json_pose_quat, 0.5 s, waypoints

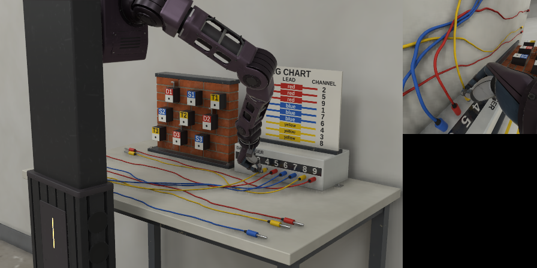R 489 -155 40, 66 -25 -70, -10 91 -41, 0, tips 17 32 105, 14 45 106, 6 37 53, -9 34 48, -18 35 43. Base. Camera -912 -1336 561, 68 70 -22, 72 -70 0
{"arm": {"position": [0.489, -0.155, 0.040], "rotation": [0.340, -0.119, 0.915, -0.180], "gripper": 0.000, "thumb": [0.017, 0.032, 0.105], "index": [0.014, 0.045, 0.106], "middle": [0.006, 0.037, 0.053], "ring": [-0.009, 0.034, 0.048], "little": [-0.018, 0.035, 0.043]}, "base": [0.000, 0.000, 0.000]}

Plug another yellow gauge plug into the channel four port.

{"arm": {"position": [0.506, -0.156, 0.039], "rotation": [0.345, -0.118, 0.913, -0.181], "thumb": [0.015, 0.052, 0.096], "index": [0.018, 0.025, 0.096], "middle": [0.006, 0.038, 0.052], "ring": [-0.009, 0.035, 0.047]}, "base": [0.000, 0.000, 0.001]}
